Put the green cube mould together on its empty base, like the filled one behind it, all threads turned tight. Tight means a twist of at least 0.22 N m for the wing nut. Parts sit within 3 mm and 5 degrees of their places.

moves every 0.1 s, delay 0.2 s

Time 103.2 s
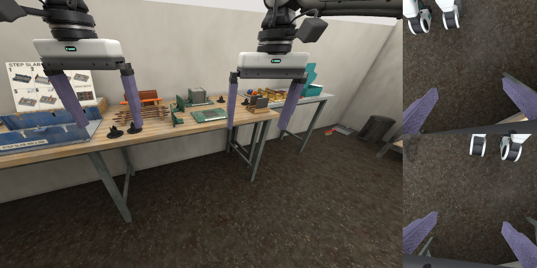C531 R536548337500600500400500502128e584494281 L444543329500600500400500501128e402490269 E501531

hold
B502500499
B508500497
B516500494
B525500491
B533500487
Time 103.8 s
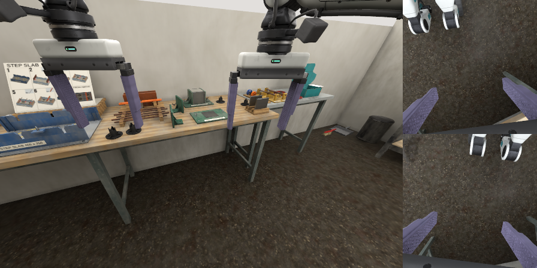C531 R536548337500600500400500501128e584494280 L444543329500600500400500501128e402490268 E501531

B540499484
B546499482
B551499480
B557499478
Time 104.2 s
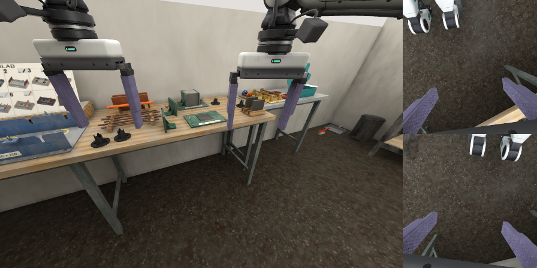C531 R536548337500600500400500502128e584494279 L444543329500600500400500501128e401490266 E501531

B561499476
B565499475
R501500500 B568498474
B570498473
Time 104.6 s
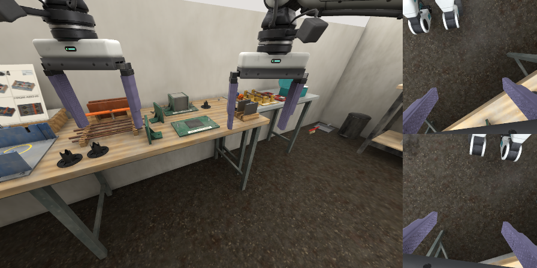C531 R536548337500600500400500502128e583494278 L444543329500600500400500501128e401490264 E501531

L501500501 B570498473
B569498473
B568498473
B567498474
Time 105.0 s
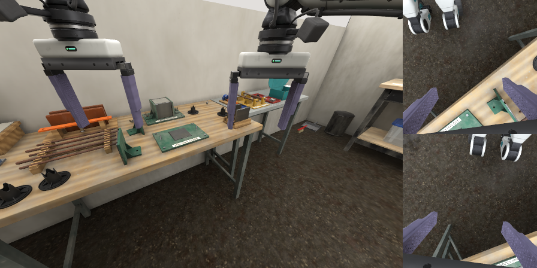C531 R536548337500600500400500502128e583494278 L444543330500600500400500501128e401490264 E501531

B564499475
B560499477
B555499479
B549499481
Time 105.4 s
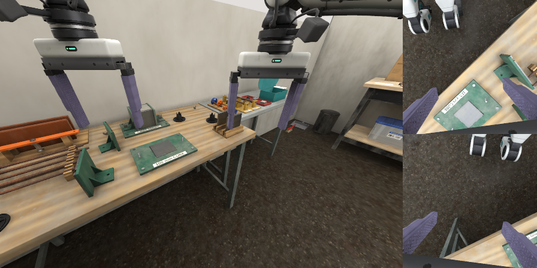C531 R536548337500600500400500502128e584494278 L444543330500600500400500501128e401490265 E501531

B543499483
R499500499 B537499485
B530500488
L500500499 B522500491
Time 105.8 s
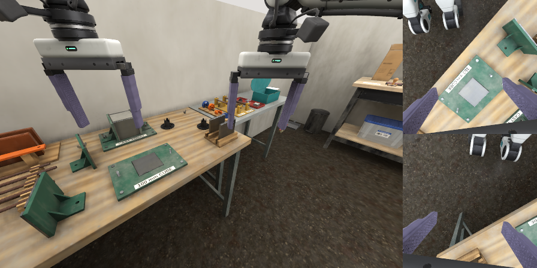C531 R536548337500600500400500502128e584494279 L444543330500600500400500501128e402490266 E501531

B513500495
B506500499
B506500506
B513500519
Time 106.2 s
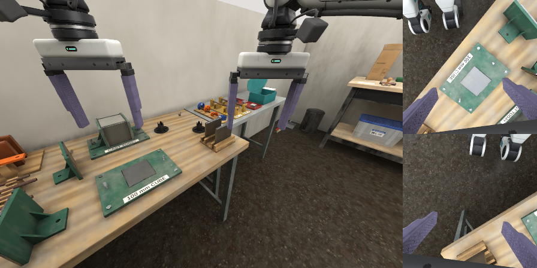C531 R536548337500600500400500502128e584494280 L444543329500600500400500501128e402490268 E501531

L499501501 B523501534
R499501502 L498501501 B534502547
R498500502 B542502558
B547502566
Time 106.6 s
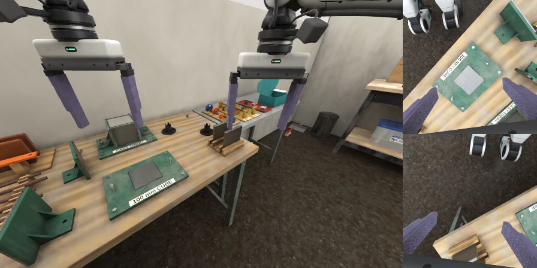C531 R536548337500600500400500502128e585494278 L444543329500600500400500501128e403490269 E501531

B550503571
L499500500 B551504572
B550504571
B546503566
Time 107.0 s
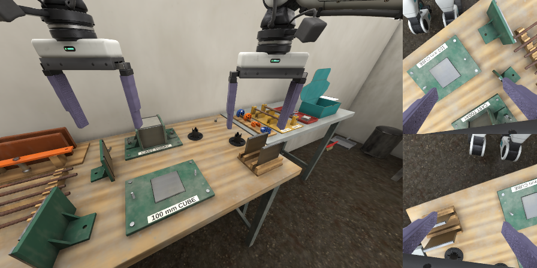C531 R536548337500600500400500502128e585494276 L444543329500600500400500501128e403490269 E501531

R500500499 B540502558
B533501548
B524501535
L501500499 B515501521
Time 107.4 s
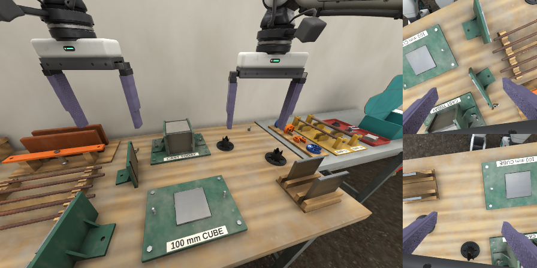C531 R536548337500600500400500502128e585494277 L444543329500600500400500501128e402490268 E501531

R501499499
R502499499 L502499500
hold
L500500500
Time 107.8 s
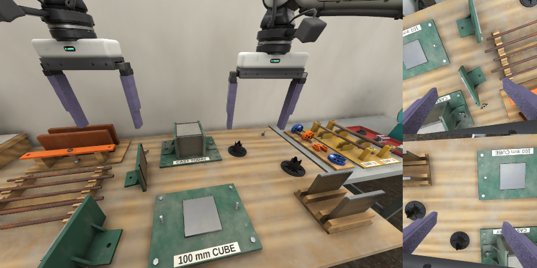C531 R536548337500600500400500502128e584494281 L444543329500600500400500501128e401490269 E501531

hold
hold
hold
E499504
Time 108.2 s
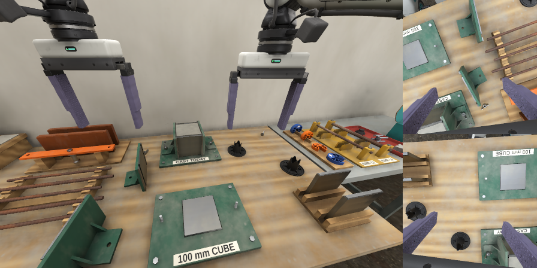C531 R536548337500600500400500502128e584494281 L444543329500600500400500501128e402490269 E501531

E495522
E489548
E484568
E484568
E489547
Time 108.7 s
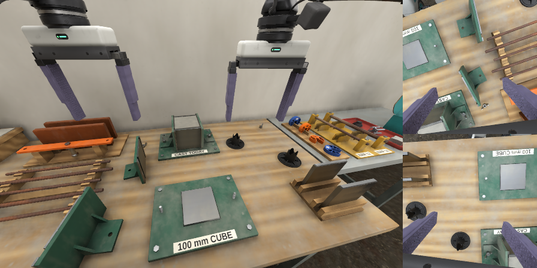C535 R534546338500600500400500500128e583493283 L442542329500600500400500500128e401489268 E500536

hold
hold
hold
hold
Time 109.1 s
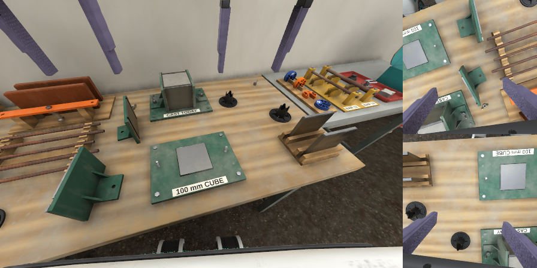C549 R529543341500600500400500495128e580489288 L437538327500600500400500494128e399485264 E497549

hold
hold
R505501499500503500460 L500504504500498500460
R511503498500507500460 L501510509500494500460
R521505497500514500460 L502519516500489500460
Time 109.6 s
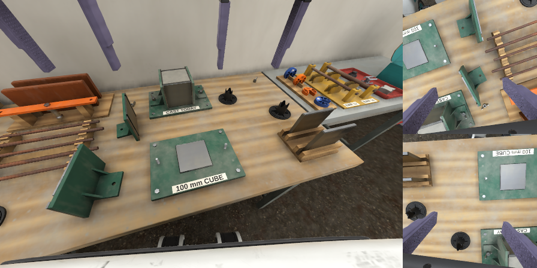C549 R529542341500600500400500495128e580489289 L437538327500600500400500494128e399485264 E497550

R531508495500521500500 L502527522500485500500
R540509493500527500500 L502536525500484500500e502516521
R547511492500531500460 L502541524501485500460e498522523
R549512492500533500460e533503478 L501542517501489500460e495523518
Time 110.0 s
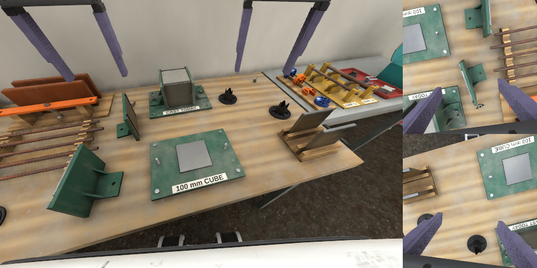C549 R540545340500600500402500520097e588489286 L438547335500600499403500476099e401487269 E497550

R550512492499534500460e533509480 L501537510501493500460
R549512492499534500460e534515483 L501526505501496500460
R549514492499533500462e534520484 L500516502
R548516492500532499500e532523484 L500508500500500500476
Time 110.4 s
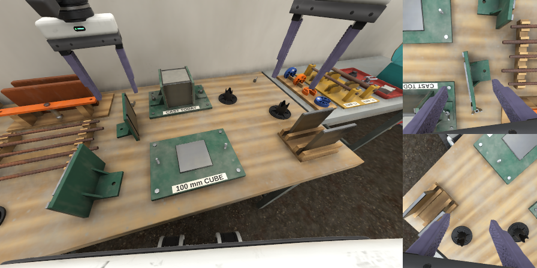C549 R561550336500600500424499565068e603491277 L438564342500600500408500462081e400496277 E497550

R544518492500530499500
R535521494500524500500e523522488
R526522496500518500500e518521492
R516519497499510499500
